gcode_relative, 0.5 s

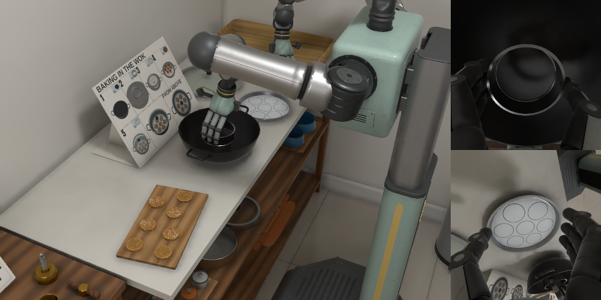R 455 -361 100, -11 28 -96, -90 39 21, 104, tips 0 -61 145, 23 60 146, 0 60 146, -23 60 146. L 507 46 90, 17 1 -98, 1 -100 -1, 104, tips 0 62 146, 23 -55 147, 0 -60 146, -23 -57 147. Base. Camera -202 1440 1150, 35 -72 -59, -89 -45 1

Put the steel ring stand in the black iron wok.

T1 G91 G1 X0.0 Y0.0 Z0.0 A0.0 B0.0 C0.0 S104.4
T2 G91 G1 X-2.5 Y-4.5 Z-47.8 A0.0 B0.0 C0.0 S89.3
